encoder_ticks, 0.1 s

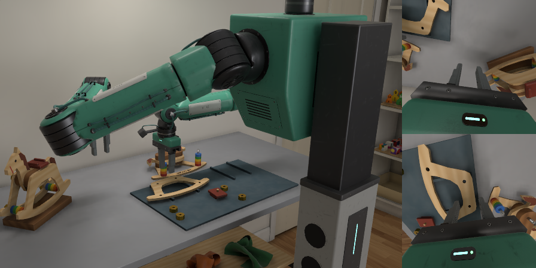R joints 58 3 -86 82 -122 87 -12, 506 106 77, -1 0 -100, 100 0 -1, 47. L joints 47 53 -53 103 66 -95 40, 561 334 176, 0 -1 -100, 1 100 -1, 34. Torso joints 721. Base. Camera -684 950 673, 73 -61 -31, -64 -77 2
2711,2086,1067,2978,665,3039,1913,47,2583,2650,1441,3215,2805,969,2505,34,721,0,0,2048

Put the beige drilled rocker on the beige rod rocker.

2703,2081,1060,2970,658,3028,1914,47,2583,2650,1440,3216,2805,969,2505,34,721,0,0,2048
